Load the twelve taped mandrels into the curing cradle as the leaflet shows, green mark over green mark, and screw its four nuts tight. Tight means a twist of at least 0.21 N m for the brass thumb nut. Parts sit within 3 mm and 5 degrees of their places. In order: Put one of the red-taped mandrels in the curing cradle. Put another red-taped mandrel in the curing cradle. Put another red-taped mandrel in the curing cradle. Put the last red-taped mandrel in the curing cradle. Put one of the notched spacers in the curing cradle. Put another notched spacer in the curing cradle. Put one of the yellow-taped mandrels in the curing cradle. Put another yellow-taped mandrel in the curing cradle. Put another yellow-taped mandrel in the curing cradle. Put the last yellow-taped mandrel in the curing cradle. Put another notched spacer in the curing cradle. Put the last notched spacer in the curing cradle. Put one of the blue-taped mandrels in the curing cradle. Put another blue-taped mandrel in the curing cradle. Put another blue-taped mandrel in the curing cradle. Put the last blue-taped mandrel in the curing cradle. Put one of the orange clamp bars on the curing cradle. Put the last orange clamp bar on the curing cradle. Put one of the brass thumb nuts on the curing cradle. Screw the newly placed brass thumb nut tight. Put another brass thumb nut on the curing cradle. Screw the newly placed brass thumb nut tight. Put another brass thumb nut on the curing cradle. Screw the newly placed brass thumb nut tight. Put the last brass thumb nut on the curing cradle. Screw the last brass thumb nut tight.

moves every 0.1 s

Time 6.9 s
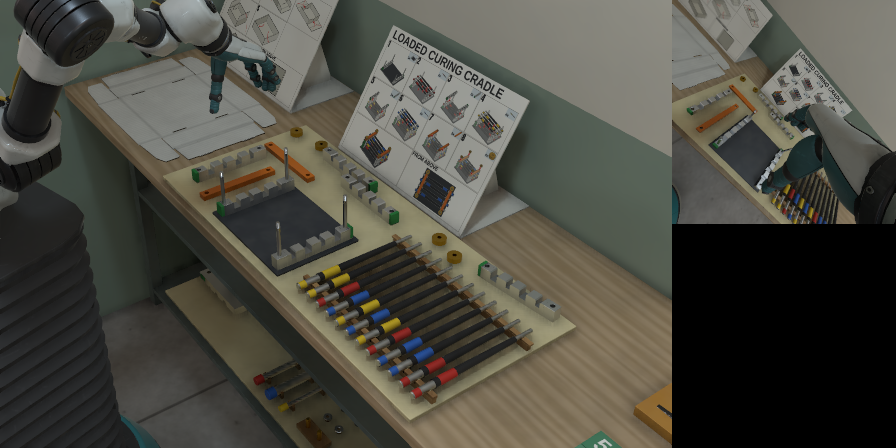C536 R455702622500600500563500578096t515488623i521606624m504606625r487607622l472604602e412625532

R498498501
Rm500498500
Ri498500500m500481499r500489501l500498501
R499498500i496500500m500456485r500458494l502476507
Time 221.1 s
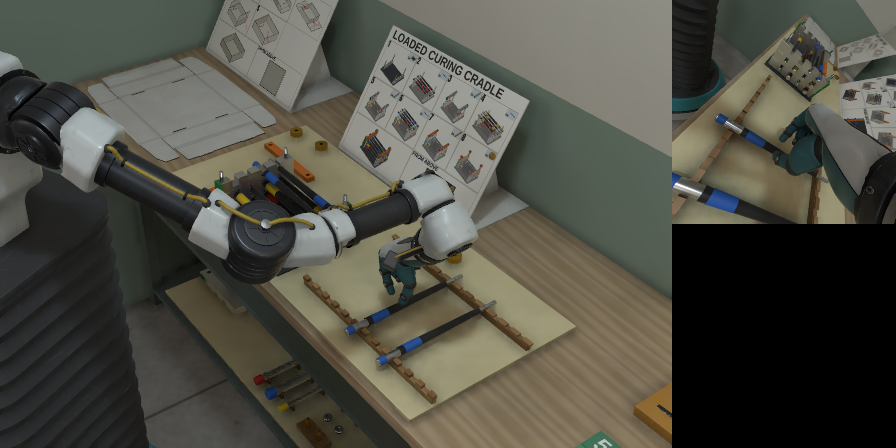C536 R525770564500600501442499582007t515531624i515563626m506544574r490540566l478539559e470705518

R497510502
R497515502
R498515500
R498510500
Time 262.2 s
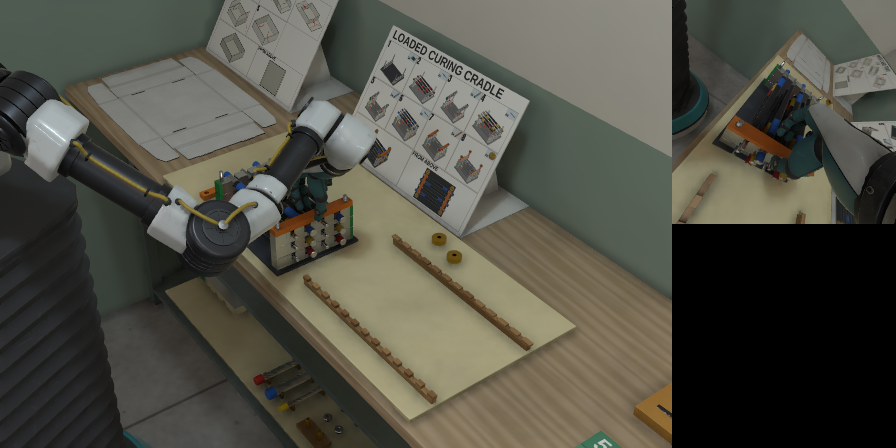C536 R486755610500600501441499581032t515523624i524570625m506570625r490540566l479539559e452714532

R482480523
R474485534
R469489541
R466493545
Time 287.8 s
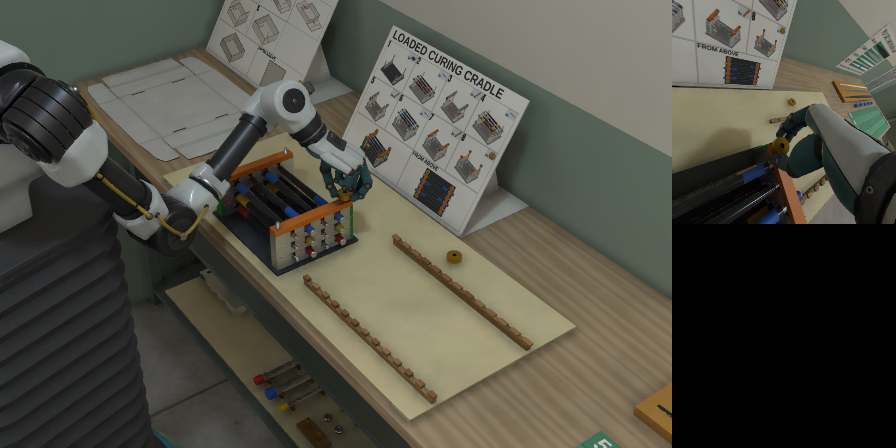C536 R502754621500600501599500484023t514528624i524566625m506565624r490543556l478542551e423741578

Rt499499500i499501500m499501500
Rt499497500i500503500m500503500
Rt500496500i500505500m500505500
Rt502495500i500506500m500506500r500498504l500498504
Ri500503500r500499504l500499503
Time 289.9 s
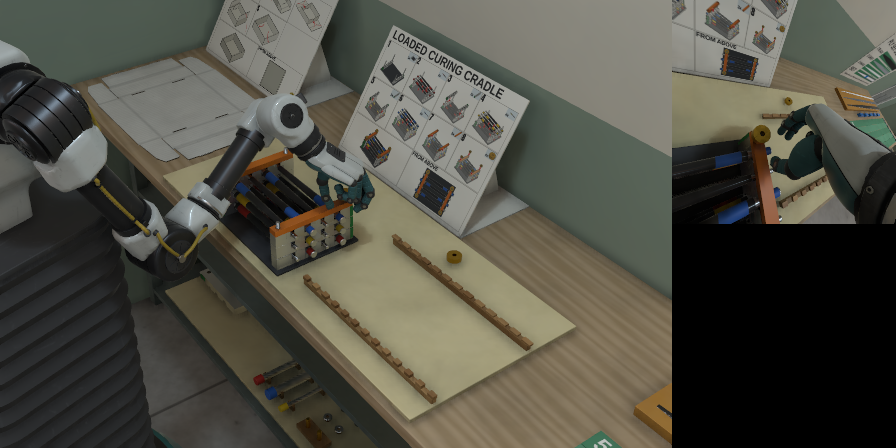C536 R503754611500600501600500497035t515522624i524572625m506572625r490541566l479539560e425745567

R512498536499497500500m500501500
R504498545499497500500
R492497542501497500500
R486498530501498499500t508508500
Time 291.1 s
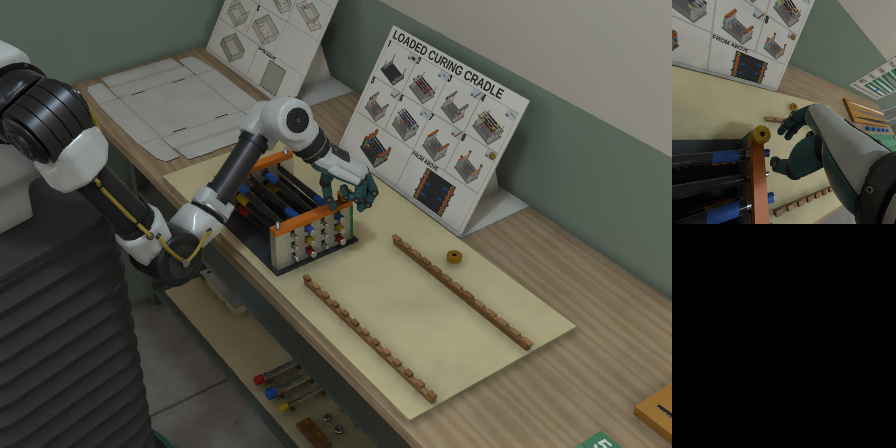C536 R504754611500600501600500509036t515521624i524572625m506572625r490541566l479539560e427745564

R506498537500497500500m500501500
R498498545499497500500
R488498541500497499500
R482498528500498499500t506508500
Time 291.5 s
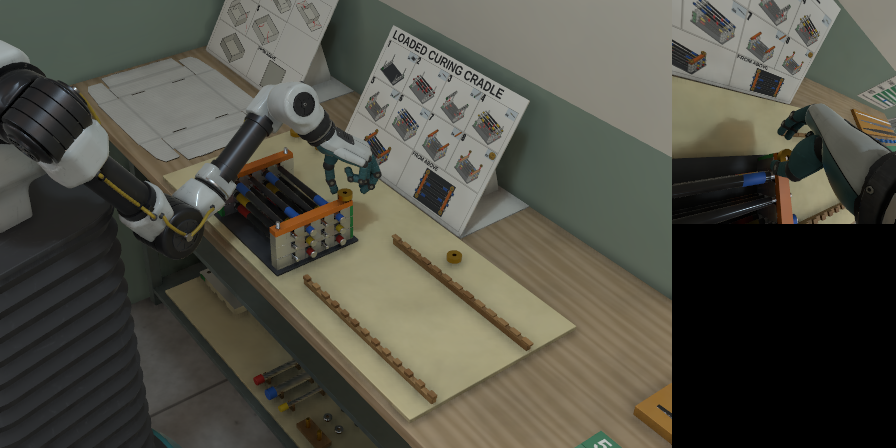C536 R504754627500600500599500513038t514519625i524572625m506573625r490541566l479539560e425741578

R480499503500498500500t501503500
R484498481501497500500t500501500
R494499463501497500500
R503499455500497500500
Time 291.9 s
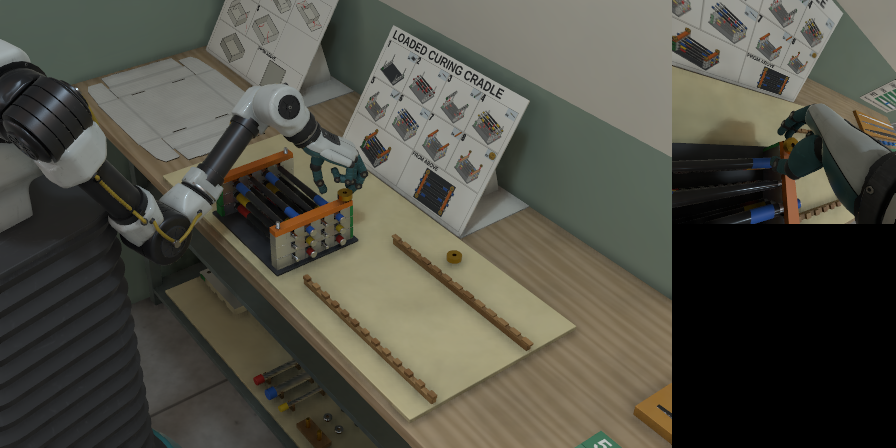C536 R499754623500600501598499517038t515522625i524572625m508578626r490541566l479539560e421744573

R512500458499497500500m498494499
R516499472m499495499
R517497497500498500500
R512498520500497500500
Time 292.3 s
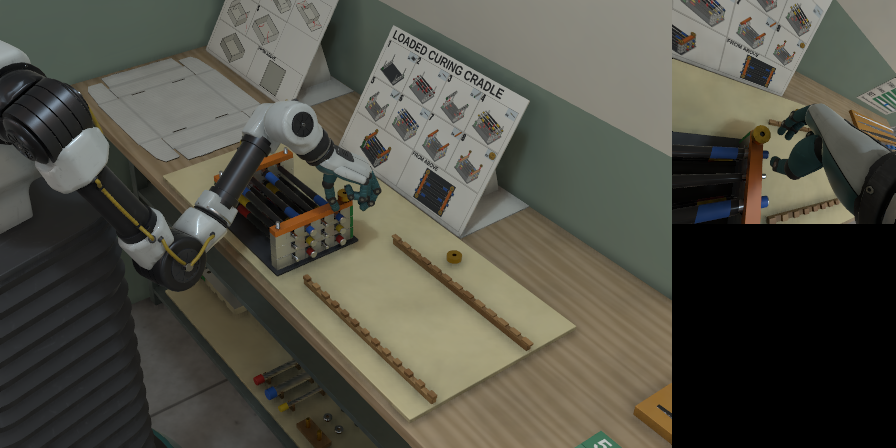C536 R505754612500600501598500521035t515522625i524572625m506572625r490541566l479539560e429745560

R502499538500497500500m500501500
R492499545500497500500m500501500
R483498539500497500500
R479497526500497499500t507508499
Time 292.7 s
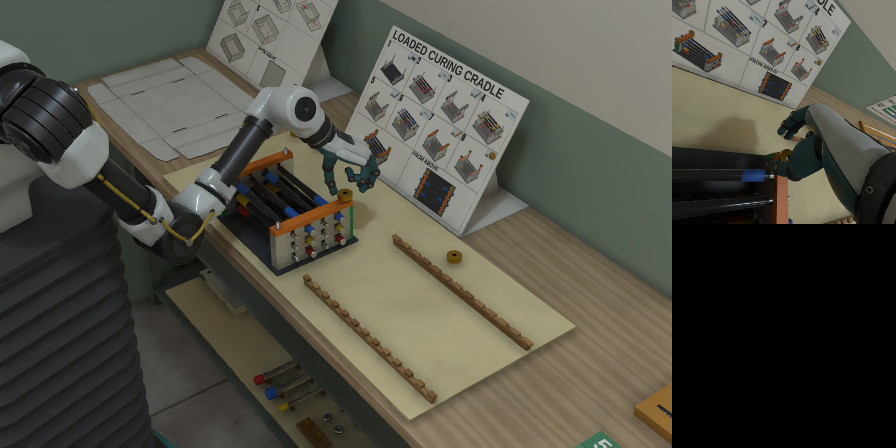C536 R503754627500600500597500525038t514519625i524572625m506573625r490541566l479539560e425742575

R480499501500497499500t502502499
R486498479
R498499462500497500500t499499500
R509498456500497500500
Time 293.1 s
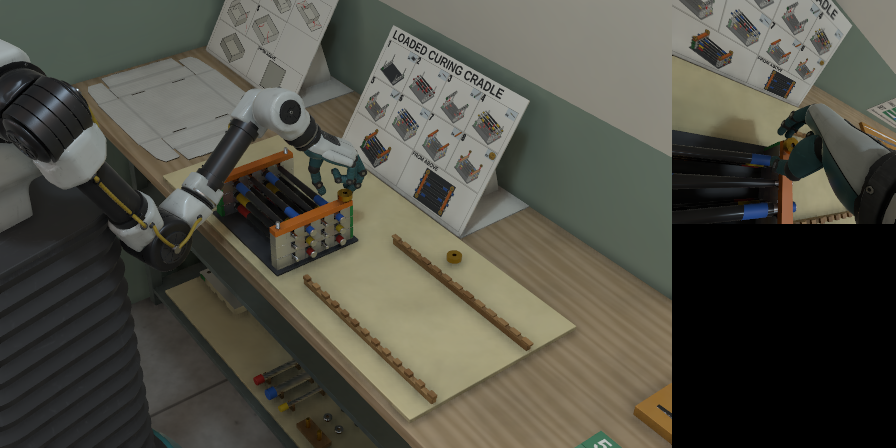C536 R498754623501600501596499530039t516521624i524572625m507578626r490541566l479539560e422745570

R517500460499497501500m499493499
R519500474500498501500
R517498499500498500500m500499500
R510498521500497500500
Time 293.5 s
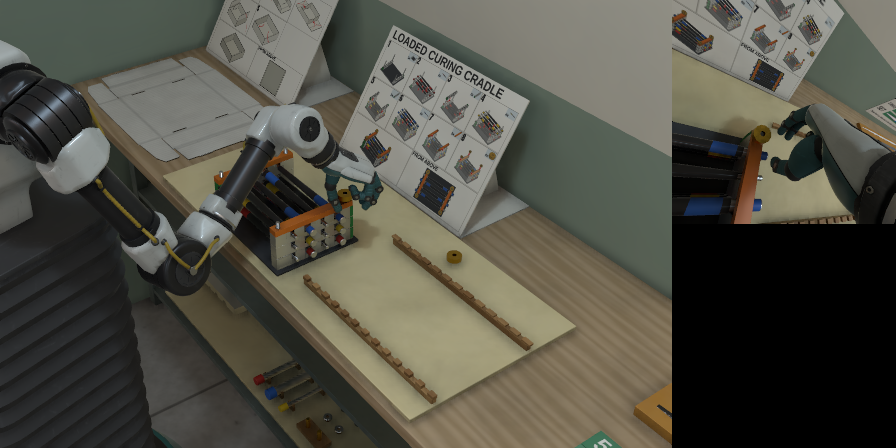C536 R506754612500600501594500533036t515521624i524572625m506572625r490541566l479539560e431744557

R497498538500497500500
R487498544500497499500
R478498537500497499500
R476498523500497499500t507508500
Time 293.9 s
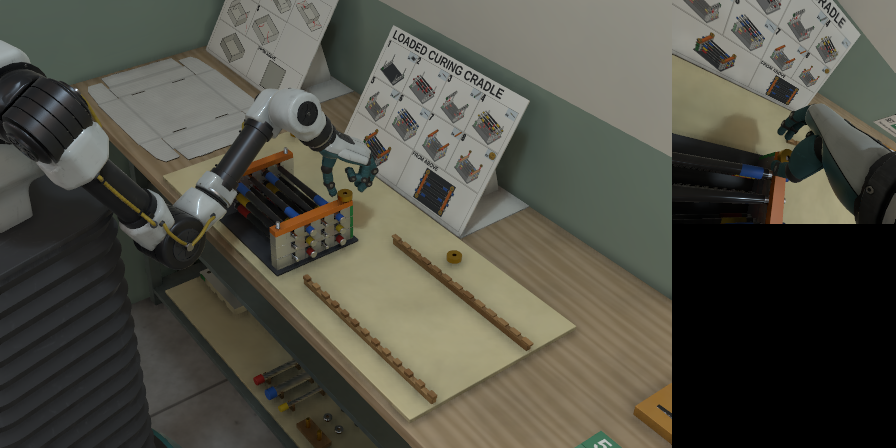C536 R502754627500600500593500538038t513519624i524572625m506572625r490541566l479539560e425743573

R480499499500498500500t502503500
R489499477500498500500
R503498462500497500500
R514498458500497500500
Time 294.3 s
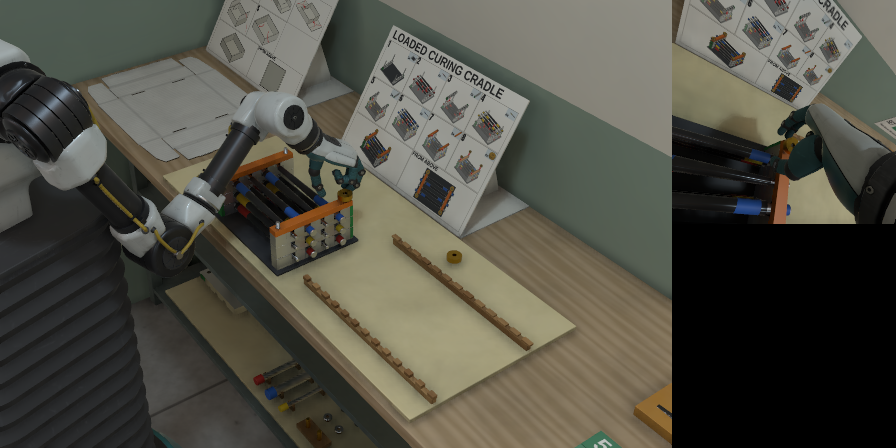C536 R498754622500600501591499541039t515522624i524572625m508578626r490541566l479539560e423746566

R522499463500497500500
R523499477500498501500m500495499
R517498501500497500500m500499500
R507498523
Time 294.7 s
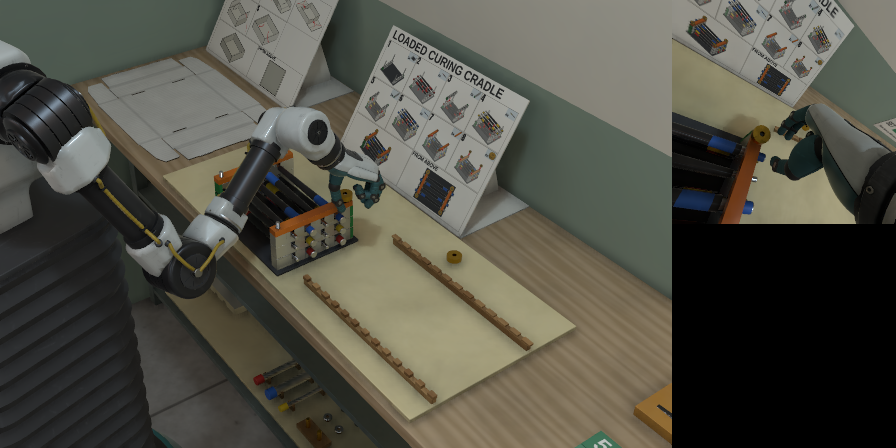C536 R507754613500600501589500545035t515522624i524572625m506572625r490541566l479539560e434744554

R492498538500497500500
R481498542500497500500
R474498534500497500500
R473498520500497499500t507508500
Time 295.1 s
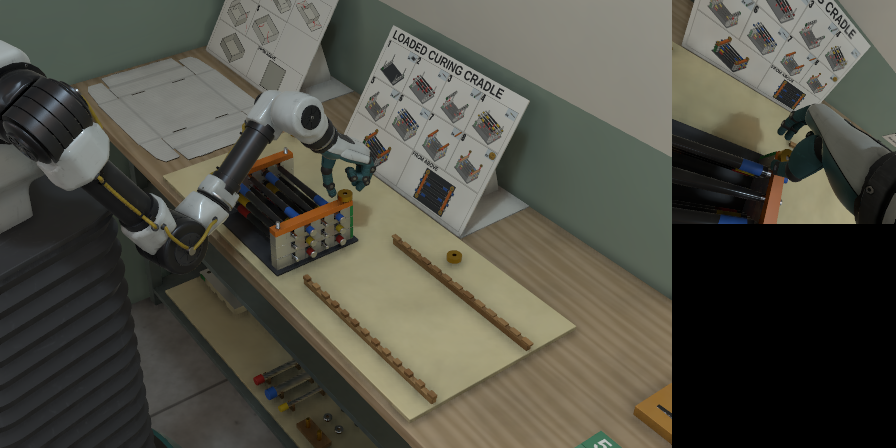C536 R501754627499600500587500549038t514519624i524572625m506572625r490541566l479539560e427743570

R480499496500497499500t501502500
R492499476
R508498463500498500500
R519499460500497501500
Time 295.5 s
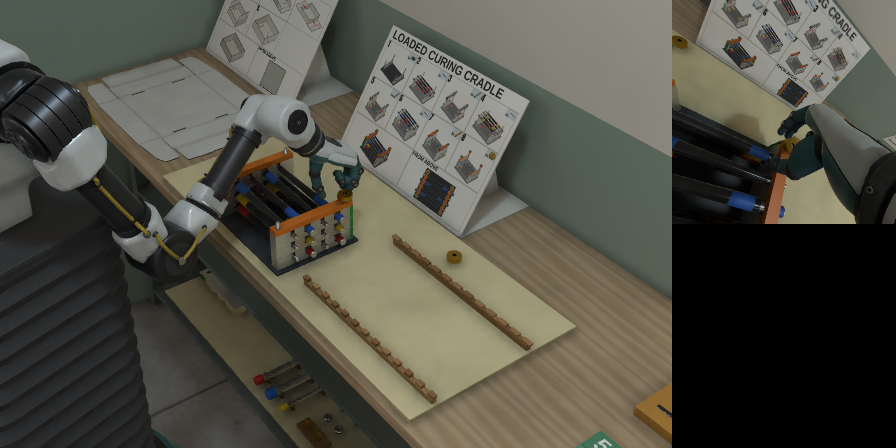C536 R498754622501600501585499552038t515522624i524572625m508578626r490541566l479539560e426746562

R526500467499497501500
R525500477500498500500m499495499
R516497491m500499500
R505497498500499500500
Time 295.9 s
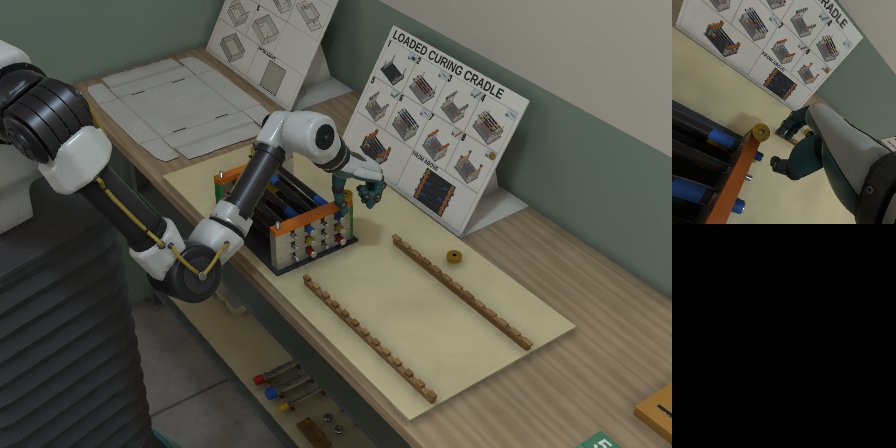C536 R508755611500600501584500555035t515522624i524572625m506572625r490541566l479539560e436743548

hold
hold
R499499500
hold
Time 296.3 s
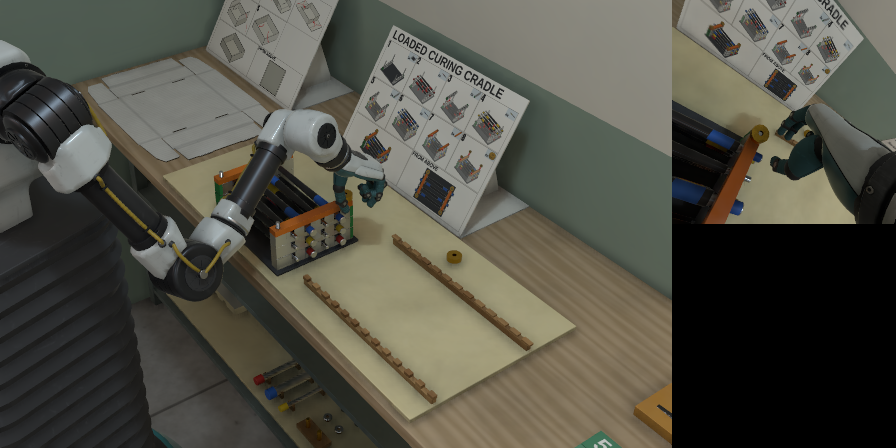C536 R508754612500600501583500555035t515522624i524572625m506572625r490541566l479539560e437742548

R499499500
R499499501
R499499501
hold
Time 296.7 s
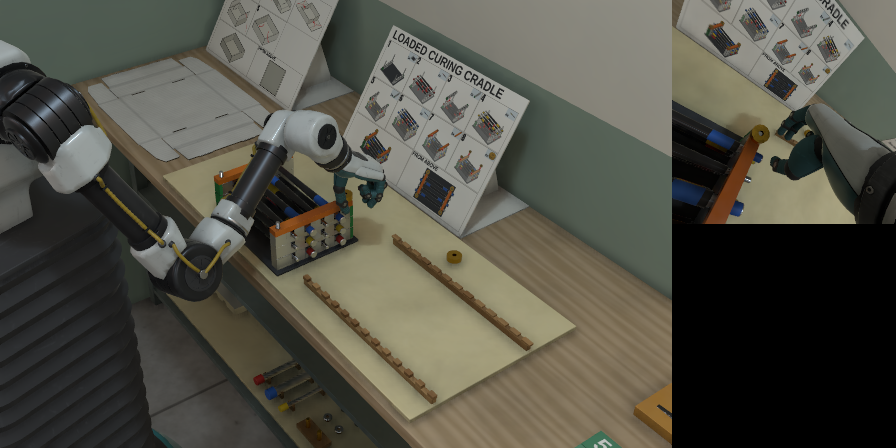C536 R508755612500600501583500555035t515522624i524572625m506572625r490541566l479539560e436742549

hold
R500498511
R498497524499499499500
R488497536499497500500
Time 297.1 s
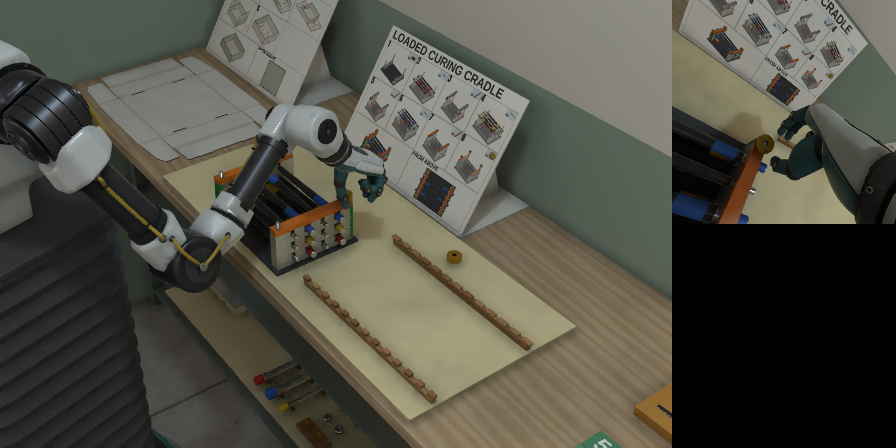C536 R508755618500600500583500556035t515522624i524572625m506572625r490541566l479539560e435742555

R476498539500497500500
R469498530501497500500
R470497518501497499500t509508500
R481499495500497500500t503503500
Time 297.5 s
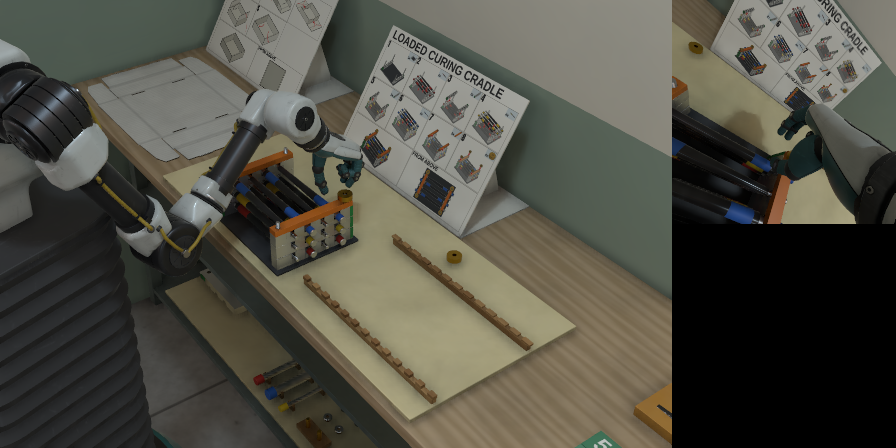C536 R497754628500600500580500560036t516521624i524572625m506572625r490541566l479539560e426744568

R494499476500497500500t500501500
R511499464500497500500t499500500
R523498463500497500500
R528499472499498500500
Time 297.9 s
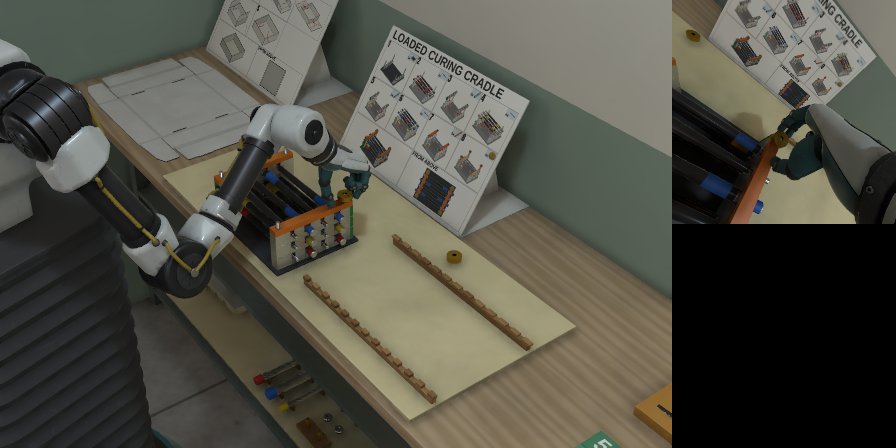C536 R503754616501600500577499563039t515521624i525578626m507574626r490541566l479539560e432745553

R523499487499498500500m499495498
R507498506m500499500
R492497517
R485499518
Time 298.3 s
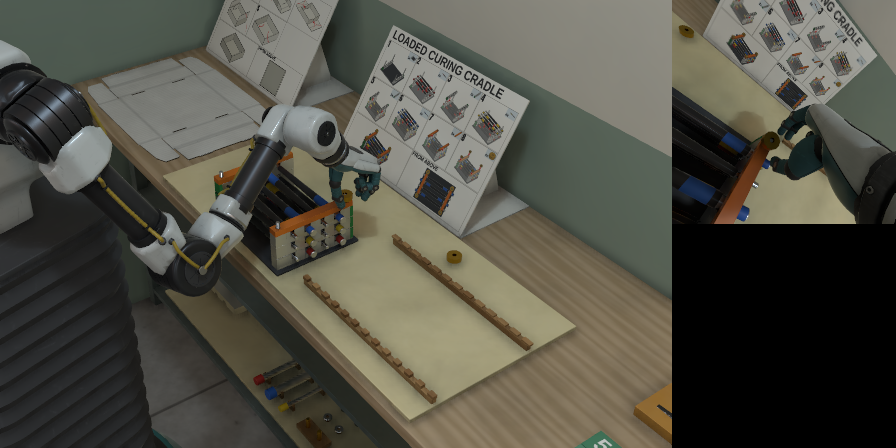C536 R505755618500600500576500565036t515521624i524572625m506572626r490541566l479539560e435743553

R488500513
R494500506
hold
hold
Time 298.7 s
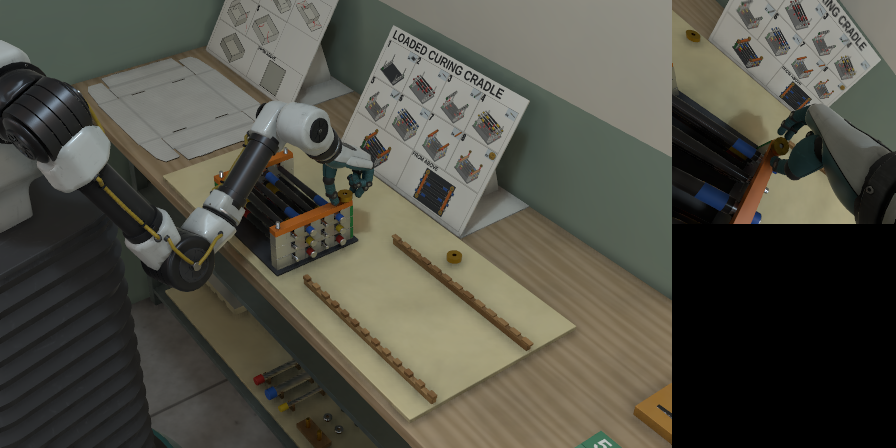C536 R503755620500600500576500565036t515521624i524572625m506572626r490541566l479539560e432744557

R498498500
hold
hold
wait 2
Rt500504500i500496500m500494500
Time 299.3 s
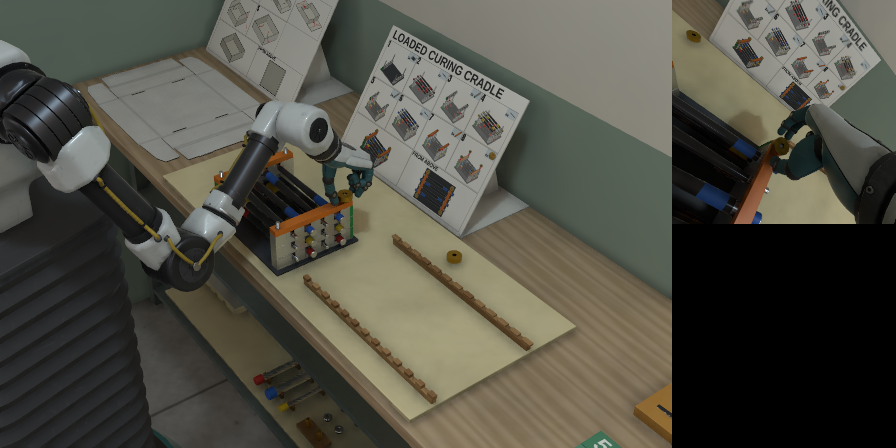C536 R503755620500600500576500565036t515521624i524572625m506572626r490541566l479539560e432744557

hold
Rt500504500i500496500m500494499
Rt500504500i500496500m500494499
Rt500504500i500496500m500495500
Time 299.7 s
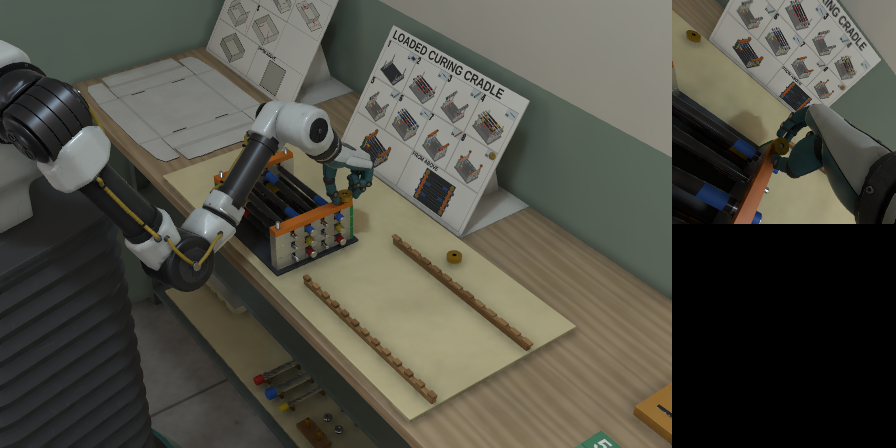C536 R503755620500600500576500565026t515525624i524567625m506566625r490541566l479539560e432744557

Rt500499500i500495500m499500500
Rt500502500i500499500m500499500
Rt501517495i499493498m500492496r500500498l500500498
Rt503530490i498488496m500486494r500500497l500500497
Rt503530488i498487495m499485493l501500497
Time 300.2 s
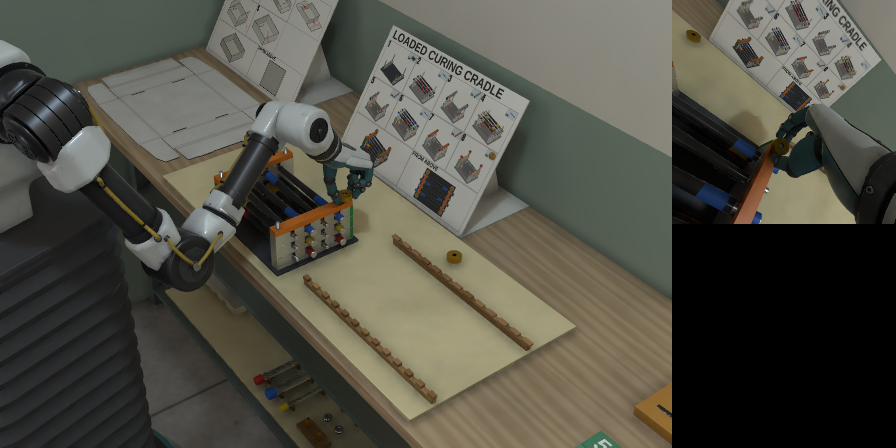C536 R503755620500600500576500565022t515527624i524565625m507564625r490540565l479539558e432744557

R499498500500507500500t503529489i498486495r500500497l501501497
R499498500500520500500m499485493r500500497
R499498500500530500500t504532487i498484495m499483493r500500497l500500498
R499498500500534500500t506536484i497482494m499481491r500500497l500500498
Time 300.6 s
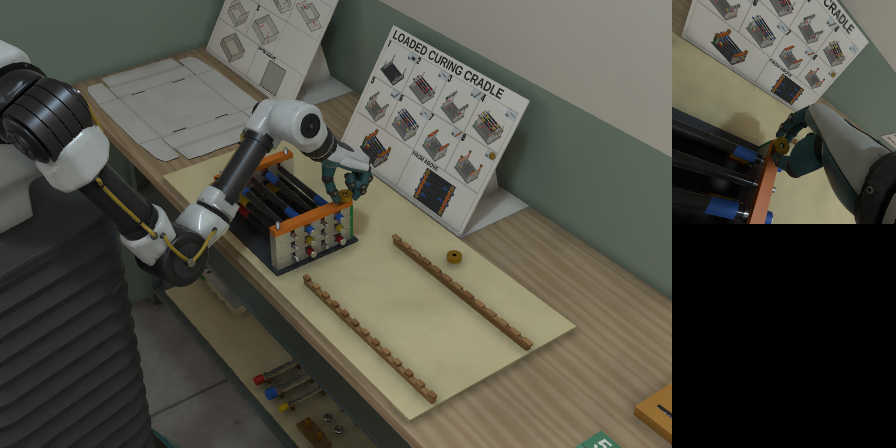C536 R502755620500600500589500545021t513528624i524564625m506564625r490540561l479540555e428745563

R499498500500529499500t507539481i497481493m499479490l500500498
R500498500499518499500r500501497l500501498
R500498499499509500500t509539481l500501498
R500498500500506500500r500501498
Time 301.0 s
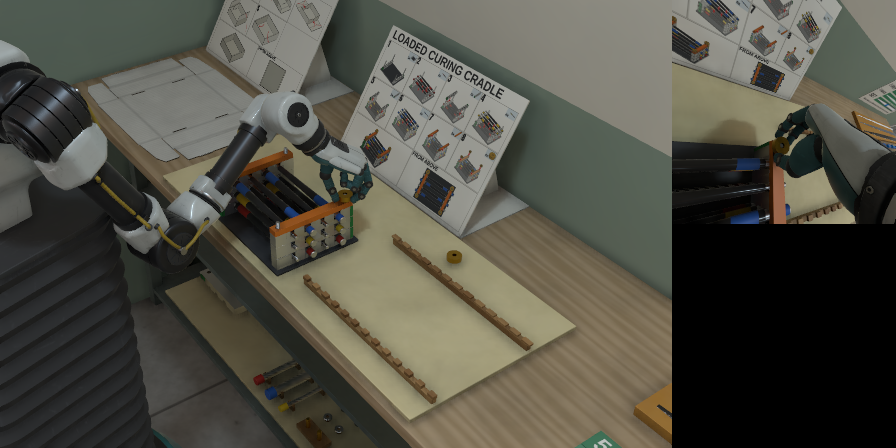C536 R502755620500600500598500517018t512529624i526563625m503562625r490541558l479541552e424744570

R500498500500505500500
R500498500500505500500t510539481i495481492m502482491r499501498l500501499
R500498500500505500500
R499498501500506500500
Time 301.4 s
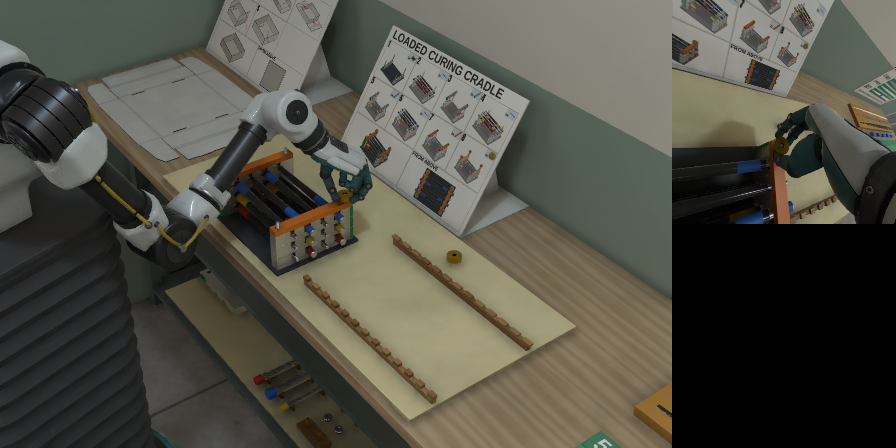C536 R502755620500600500600500510018t512529624i525564625m503561624r490542556l478542551e424744572

R499498501500506500500
R499498501500505500500
R499498501500505500500t512539481i495479492r500501500
R500498501500506500500
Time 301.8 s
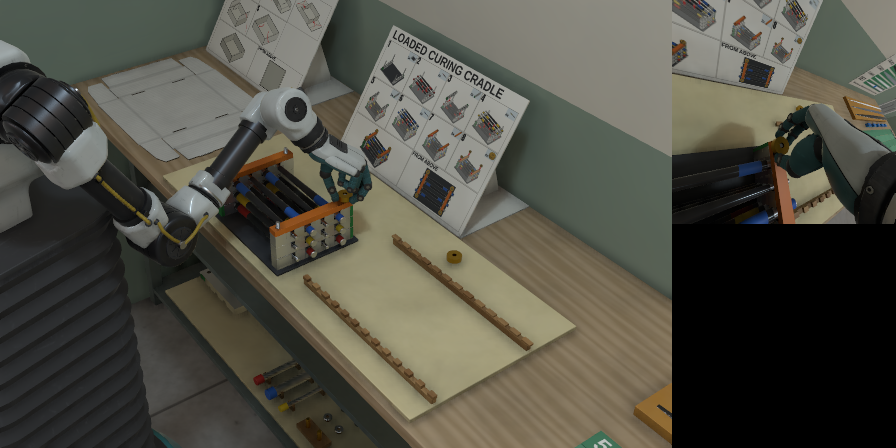C536 R502755620500600500600500502018t511529624i525564625m503561624r490542556l478542551e423743574

R500498501500506500500
R499498501500506500500
R499498501500505500500
R499498501500505500500
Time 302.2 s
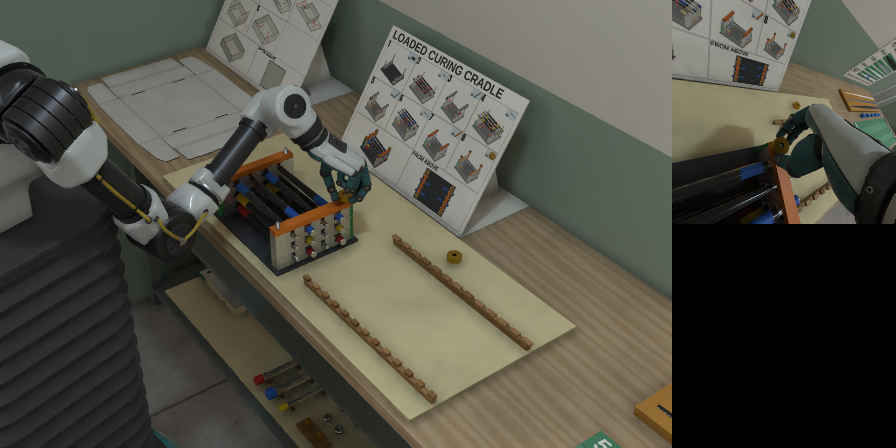C536 R502755620500600500600500493019t511529624i523564625m503561624r490543556l478542551e423742576

R499498501500506500500
R499498500500499500500t513540480
hold
hold
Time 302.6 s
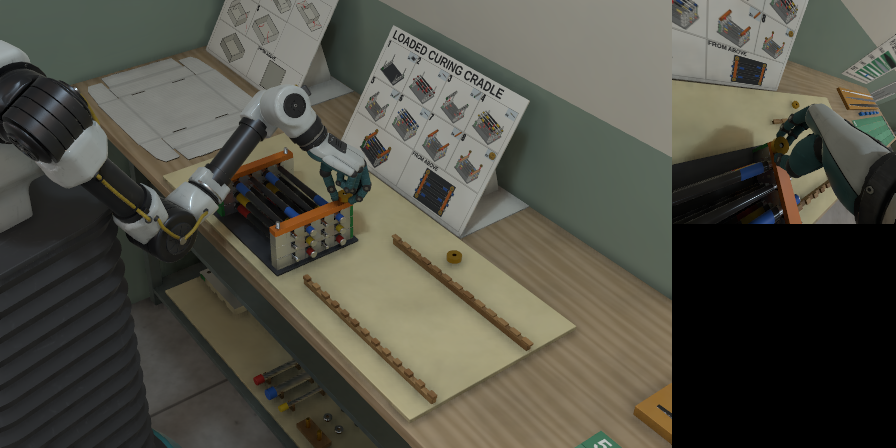C536 R502755620500600500600500493019t512529624i523565625m503561624r490543556l478542551e423742576

hold
hold
R499498501500505500500
R499498501500510500500t513539481i497478491m502483492
R499498501500512500500
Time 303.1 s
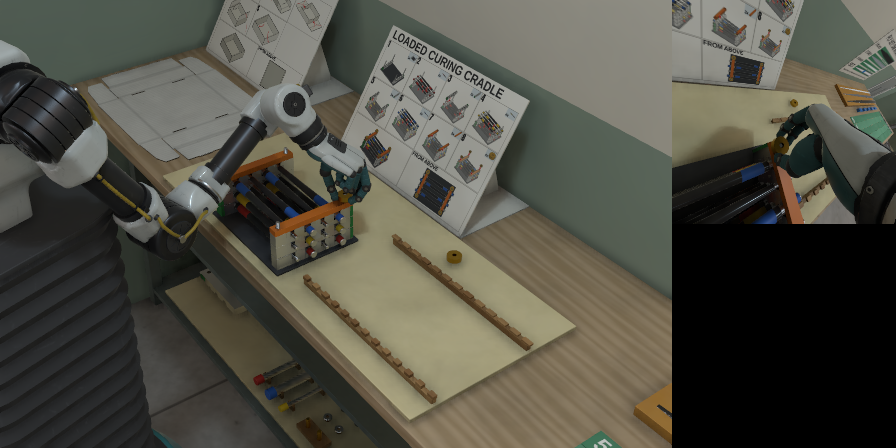C536 R502755620500600500599500487019t512529624i522565625m504561625r490543556l478542551e423742577

R499498501500512500500
R499498502500512500500
R499498502500512500500
R499498503501508500500
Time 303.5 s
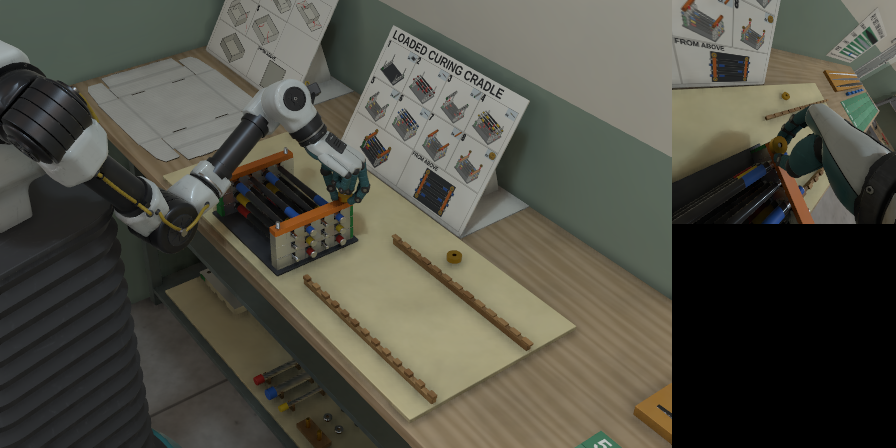C536 R502755619500600499595500470019t512529624i521565625m508561625r490543556l478542551e423740580

hold
Rt514540480m498484492
hold
hold
R499498503500505500500
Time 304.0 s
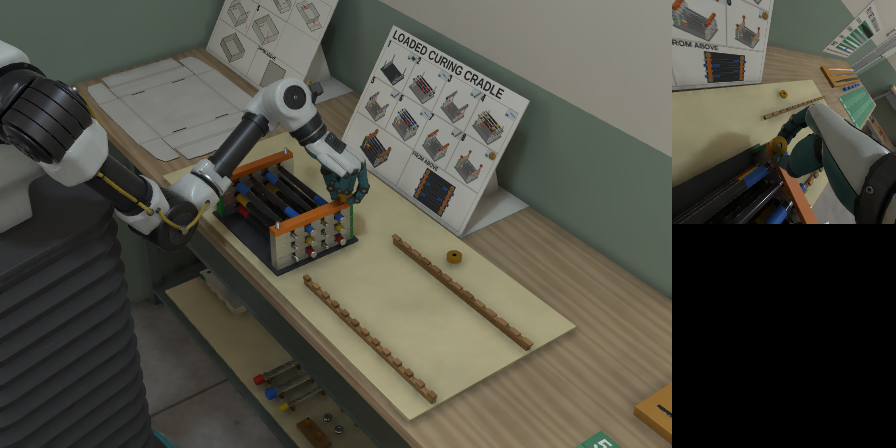C536 R502755619500600499595500467019t512529624i521565625m507561625r490543556l478542551e423740581

R499498503500511500500
R499498503501514500500
R499498503501513500500
R500497504501508500500t516539481m499487494
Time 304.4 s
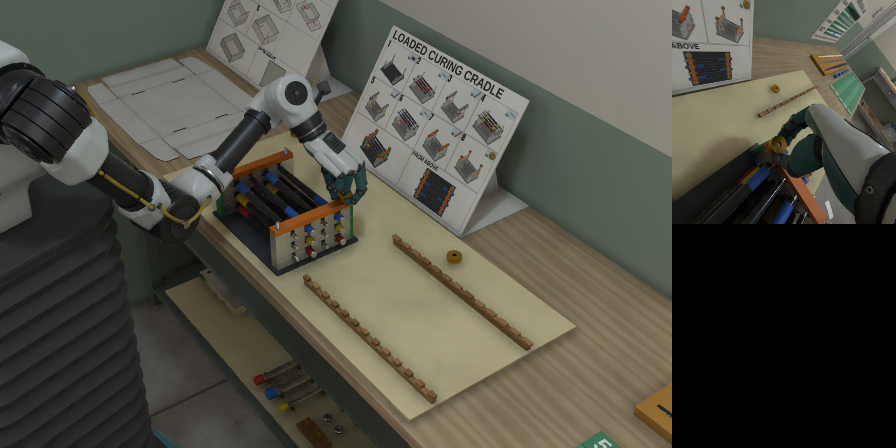C536 R502755619500600499588499452017t511530623i521565625m507559624r490543556l478542551e424738583

hold
hold
hold
hold
R501498505501506500500
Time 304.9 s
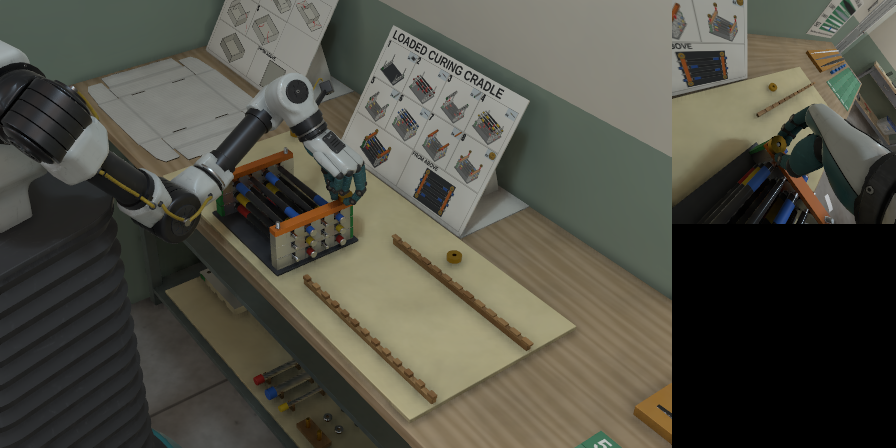C536 R502755619500600499587499450016t511530623i521565625m507558624r490543556l478542551e424738584

R501498506501512500500
R502497507501514500500t518539480m498488494
R503497507501513500500
R504497507501508499500t508536482i501480492m499489493
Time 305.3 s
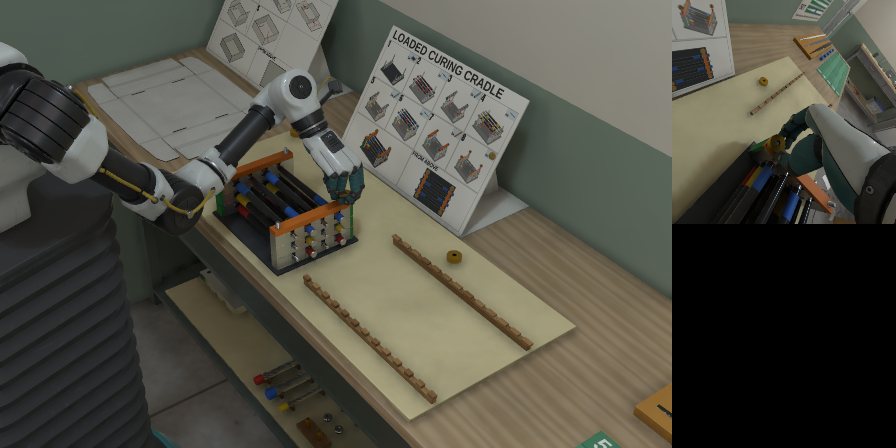C536 R501755619500600499577500436011t511533623i520565625m505553621r490543556l478542551e425735587

R504497507
hold
R504496507501500500500t513531485i497477492m499489495
Rt511519491
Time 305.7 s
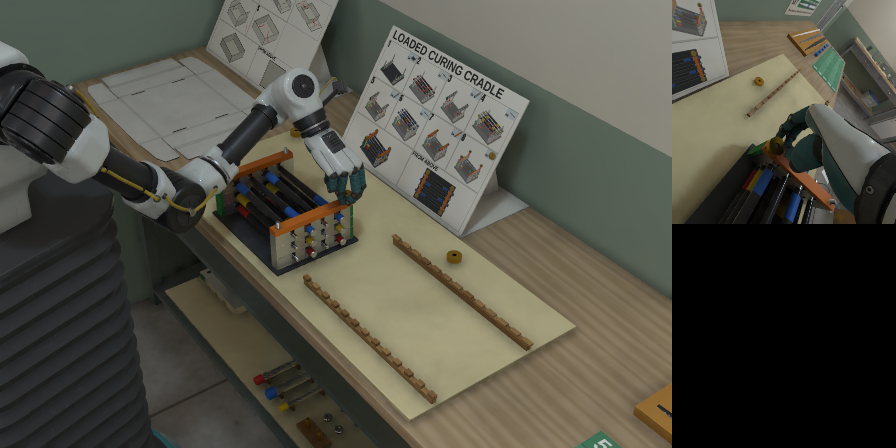C536 R502755618500600499574499433000t507550616i524561624m505554622r490543556l478542551e426735587

R501498509m500486494
Rt513520490i497479492m503485493
Rt513521489i497478492m504484492
R500499502500500500500i497477491m502482490
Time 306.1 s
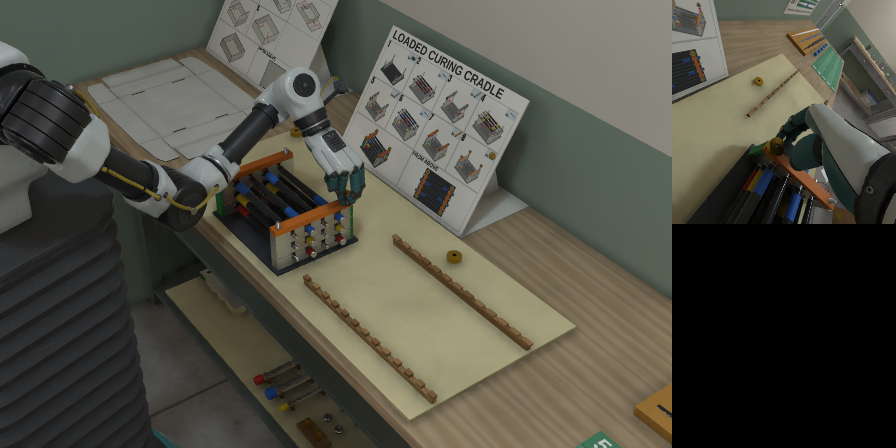C536 R502755618500600498574499432000t506551617i521561626m506556625r490543556l478542551e426734587

Rt513521488i498476490m498480488
Ri501476490
R498499505i502480491m499479488
Rt510520488i499480491
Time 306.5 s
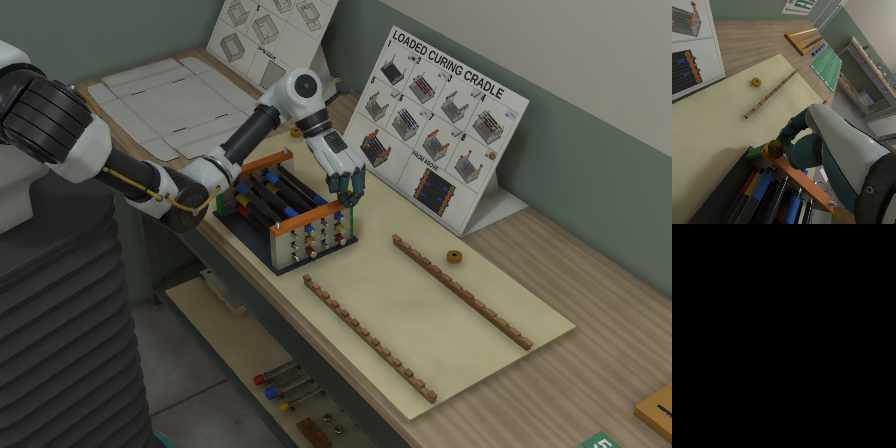C536 R503755617501600497573498431000t509552617i521555625m507557626r490543556l478542551e427735587

Ri499481491m497478488
Rt510521488
Rt509516491i499483492m498480489
Rt507499500i500495497m498493495r500499503l500500502
